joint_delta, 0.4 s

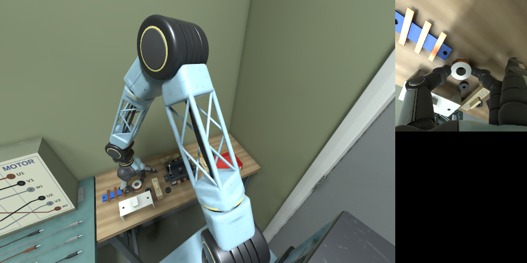R joints 11 31 29 125 -29 31 109, 566 125 885, 0 0 -100, 36 -93 0, 40, tips 0 -33 175, 30 109 170, 0 30 177, -30 112 167. Torso joints 489. Camera 8 154 1648, 61 -44 -66, -59 -81 0

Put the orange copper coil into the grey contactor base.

R539454535498547544451485t500524492i500495502m500465486r500495503
